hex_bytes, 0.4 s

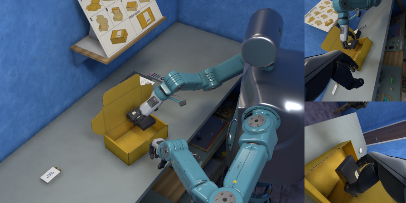R -49 1166 1249, -35 87 35, -70 0 -71, 65, tips 15 9 124, 21 91 127, 4 89 126. L 13 1146 991, -17 98 5, 34 11 -93, 34, tips 15 -22 124, 21 -72 126, 4 -71 125. Base. Camera 2138, 0 65 76, 100 1 0

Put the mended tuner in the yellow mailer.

96F801A6B800800800795800800800800800800800800800800800800800800800A4A800800800800800800800800800800800800
